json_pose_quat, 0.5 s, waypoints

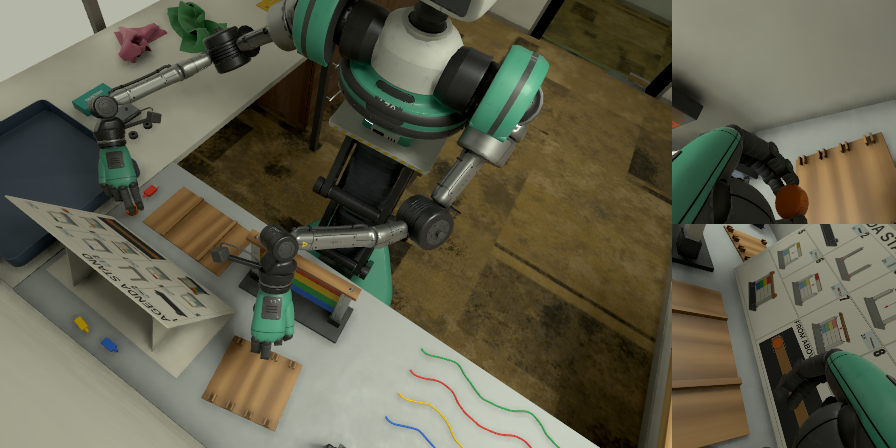R 445 -456 91, 6 8 -100, 69 72 10, 43, tips 15 18 125, 24 76 126, 6 76 125, -10 40 66, -21 39 59. L 588 18 162, 4 5 -100, -89 -45 -6, 22, tips 16 -25 125, 24 -63 125, 7 -62 126, -10 -43 56, -22 -42 51. Base. Camera 786 142 990, -52 -13 -84, -48 87 16
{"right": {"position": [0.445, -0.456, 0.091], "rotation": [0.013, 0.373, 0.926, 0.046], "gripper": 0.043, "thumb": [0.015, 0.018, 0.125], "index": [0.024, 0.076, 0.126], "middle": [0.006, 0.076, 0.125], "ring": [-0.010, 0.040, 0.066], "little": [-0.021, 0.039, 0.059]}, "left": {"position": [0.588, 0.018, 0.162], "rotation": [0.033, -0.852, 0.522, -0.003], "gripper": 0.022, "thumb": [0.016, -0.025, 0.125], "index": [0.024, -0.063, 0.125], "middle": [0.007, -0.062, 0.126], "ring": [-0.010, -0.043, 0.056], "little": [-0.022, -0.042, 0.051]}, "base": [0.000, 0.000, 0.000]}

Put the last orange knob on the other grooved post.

{"right": {"position": [0.450, -0.489, 0.054], "rotation": [-0.001, 0.382, 0.924, 0.001], "gripper": 0.044}, "left": {"position": [0.589, 0.018, 0.162], "gripper": 0.008, "thumb": [0.017, -0.043, 0.120], "index": [0.022, -0.055, 0.123], "middle": [0.006, -0.053, 0.122]}}
